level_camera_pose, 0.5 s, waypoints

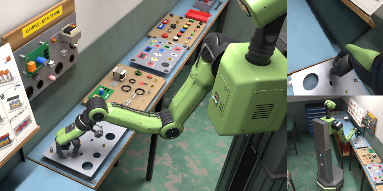R -194 972 825, 0 100 -1, -98 0 -21, 7, tips 16 32 124, 18 63 126, 6 44 74, -10 40 66. Base. Camera 1011, 5 63 77, 100 -8 0
R452743456500600499402500479007t500500500i500500500m500500500r500500500 B500500500

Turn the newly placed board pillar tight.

R450743452500600500404500472007t499499500i498498499 B500500497
